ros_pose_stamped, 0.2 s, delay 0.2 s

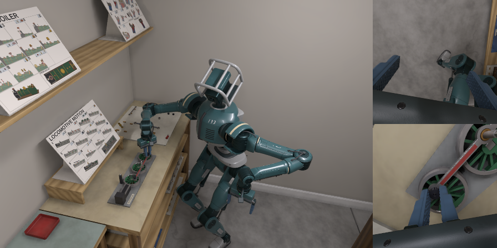R 416 -179 59, 0 -1 -100, 100 10 0, 17. L 189 420 33, 0 0 -100, 42 -91 0, 110. Base. Camera 936 1023 1107, -47 -70 -54, -84 54 2
right_pose: {position: {x: 0.4163, y: -0.1792, z: 0.0587}, orientation: {x: 0.671, y: 0.741, z: -0.003, w: 0.003}}
right_gripper: {position: 0.0166}
left_pose: {position: {x: 0.1893, y: 0.4197, z: 0.0332}, orientation: {x: 0.976, y: 0.216, z: 0.000, w: 0.001}}
left_gripper: {position: 0.1100}
base: {forward: 0.0000, left: 0.0000, turn_left: 0.000}

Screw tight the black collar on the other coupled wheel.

right_pose: {position: {x: 0.4153, y: -0.1790, z: 0.0587}, orientation: {x: 0.627, y: 0.779, z: -0.001, w: 0.002}}
right_gripper: {position: 0.0316}
left_pose: {position: {x: 0.1892, y: 0.4198, z: 0.0331}, orientation: {x: 0.976, y: 0.216, z: 0.000, w: 0.001}}
base: {forward: 0.0001, left: 0.0000, turn_left: 0.000}
